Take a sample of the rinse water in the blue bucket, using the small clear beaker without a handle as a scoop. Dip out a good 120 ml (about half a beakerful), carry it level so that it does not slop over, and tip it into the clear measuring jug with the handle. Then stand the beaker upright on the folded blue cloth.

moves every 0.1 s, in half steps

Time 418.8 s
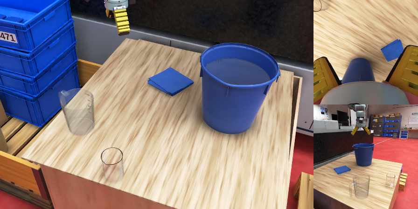C540 R472618482499600500461500592087e513563485

hold
R498500499
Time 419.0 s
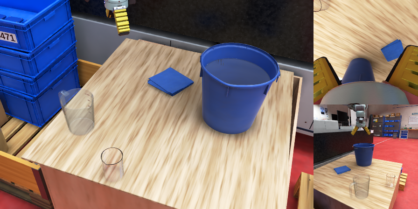C540 R472618482499600500461500592087e513563485

R493500495500498504500
R485500489500494511500
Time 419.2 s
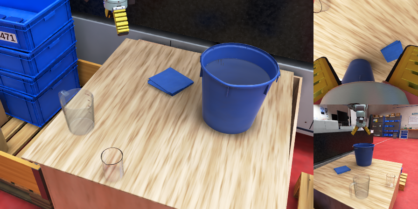C540 R471618481497600500461499592087e513563485

R478502480497488516500e507514509
R470502470497484523500e507522514
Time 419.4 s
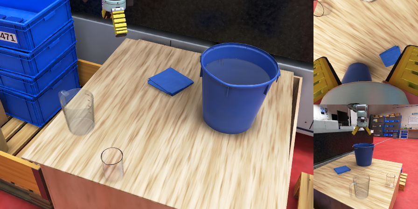C540 R469619479491600499456497590087e514564485

R465502459494480528500e510524517
R464500447492476534500e512524518
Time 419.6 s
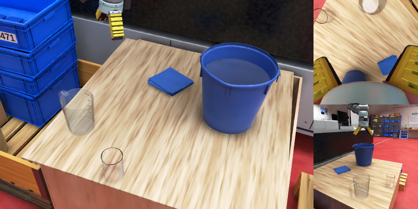C540 R465619475482598496450494587087e514566487

R468500438489474537500e511530524
R474500428484470537500e511534531
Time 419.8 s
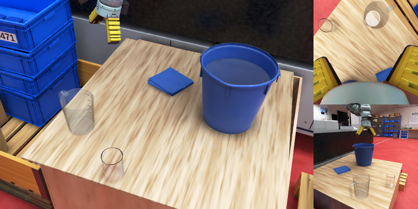C540 R462619470473596492445491583087e515569489

R486502420481466535500e507536534
R499504417480464533500e503536538
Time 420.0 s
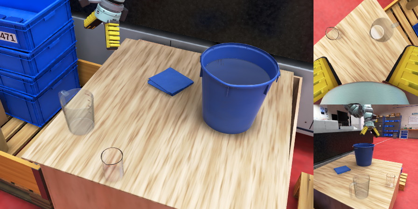C540 R460619460461590481435488575087e516573492

R513508419477464529500e499538543
R526514424475462524500e495538548
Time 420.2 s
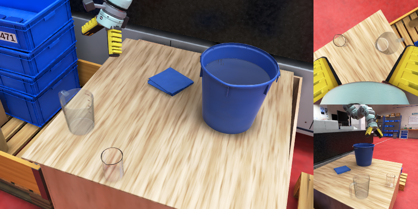C540 R462620452456584469427487568087e516577495

R535520433475464518500e489536550
R541524444475466513500e483532549
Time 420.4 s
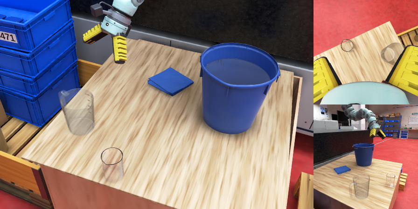C540 R466622445456579457420487559087e515580500

R544526458475468507500e479530550
R543528471477470503500e472526549
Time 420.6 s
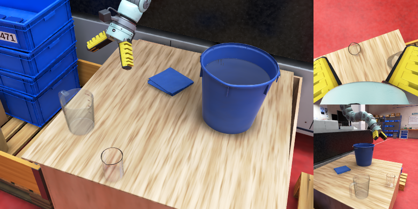C540 R469624442458575449416489553087e513583504

R538530482480474500500e470522546
R530526491483478499500e467516542
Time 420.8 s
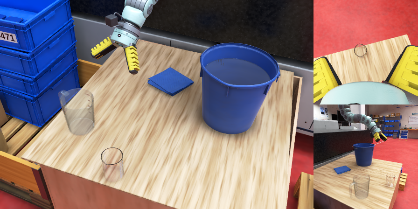C540 R473628439464570439411492544087e510585508

R523522497485482496500e465512535
R517520501486486496500e467510532
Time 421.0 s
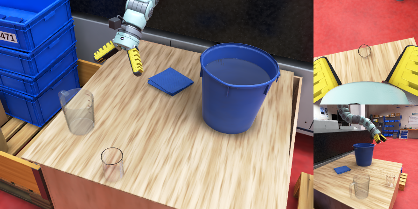C540 R476630439469568434408496539087e506587512

R510516502489490495500
R505512504491492496500
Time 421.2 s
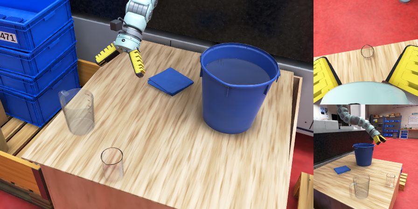C540 R476632440471566430407498536087e503588515

R500508504493494497500
hold
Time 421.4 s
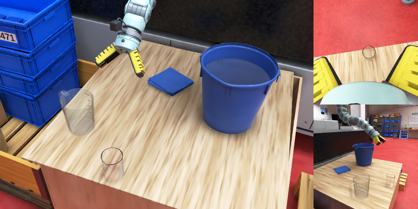C540 R476633440473564428406500535087e502588516

hold
R501500498
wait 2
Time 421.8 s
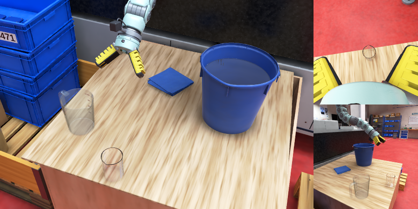C540 R477633440473564428406500535087e501588516

hold
R500502500
R500508500e495508502
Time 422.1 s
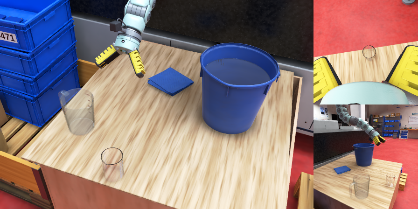C540 R477633440473564428406500535087e501588516

R500518500e495518502
R500530500e497530501
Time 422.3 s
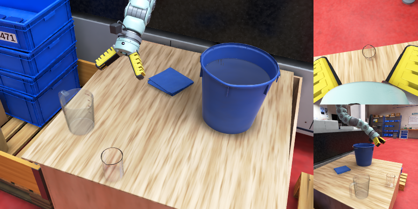C540 R477635440474564428406500535087e500590516

R500538500e500538500
R500546500e500544500
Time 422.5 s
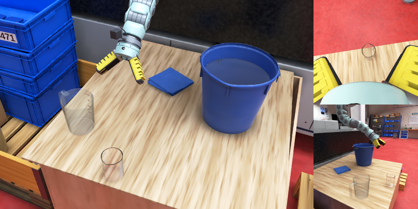C540 R476640440473564428406500535087e500593516

R500554500e501548498
R500554500e501548498
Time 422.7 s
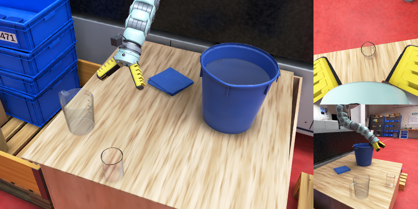C540 R476646440473564428406500535087e501598516

R500550500e501546498
R500542500e500542500
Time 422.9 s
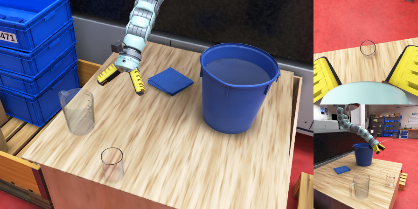C540 R476650440473564428406500535087e501603516

R500542500e500542500
R500540500e499542502
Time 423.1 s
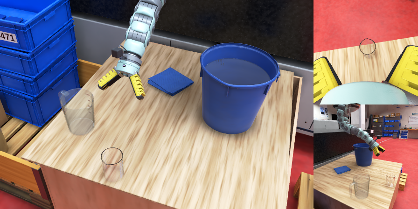C540 R476654440473564428406500535087e501607516

R500544500e500544500
R500542500e500544500
